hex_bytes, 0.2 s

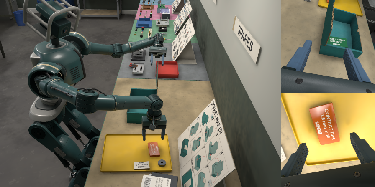R 60 868 953, -1 100 0, -100 0 -9, 79. L 104 741 1511, -8 47 -88, -100 -3 8, 60. Base. Camera 944, 0 54 84, 100 0 0

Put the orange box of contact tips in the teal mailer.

8297F58677FE7FF7F6484800800800800800800752800800800
